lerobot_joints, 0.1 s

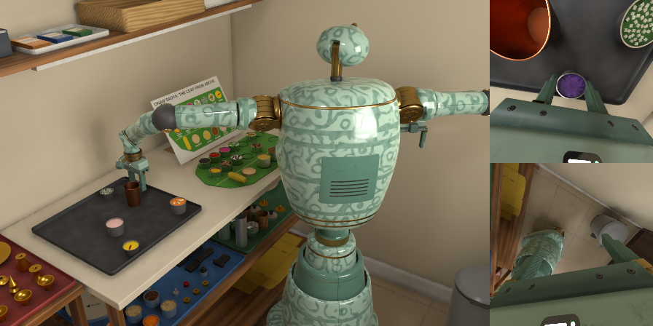R joints 36 87 -44 128 107 -95 69, 339 -389 92, 0 0 -100, 0 -100 0, 110. L joints 49 94 -79 66 130 -68 -58, 266 714 27, -2 -1 -100, 68 73 -2, 49. Torso joints 304. Base. Camera -1391 404 994, 88 -6 -47, -8 -100 -3
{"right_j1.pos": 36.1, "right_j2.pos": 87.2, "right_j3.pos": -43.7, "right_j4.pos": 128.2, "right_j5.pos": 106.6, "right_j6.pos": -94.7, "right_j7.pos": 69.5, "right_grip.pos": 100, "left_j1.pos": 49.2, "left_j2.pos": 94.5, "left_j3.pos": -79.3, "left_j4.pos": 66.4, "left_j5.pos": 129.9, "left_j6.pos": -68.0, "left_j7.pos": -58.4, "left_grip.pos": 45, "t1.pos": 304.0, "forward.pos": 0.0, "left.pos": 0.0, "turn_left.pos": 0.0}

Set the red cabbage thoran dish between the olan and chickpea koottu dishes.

{"right_j1.pos": 36.1, "right_j2.pos": 87.2, "right_j3.pos": -43.7, "right_j4.pos": 128.2, "right_j5.pos": 106.6, "right_j6.pos": -94.7, "right_j7.pos": 69.5, "right_grip.pos": 100, "left_j1.pos": 49.3, "left_j2.pos": 94.5, "left_j3.pos": -79.2, "left_j4.pos": 66.4, "left_j5.pos": 129.9, "left_j6.pos": -68.2, "left_j7.pos": -58.3, "left_grip.pos": 36, "t1.pos": 304.0, "forward.pos": 0.0, "left.pos": 0.0, "turn_left.pos": 0.0}
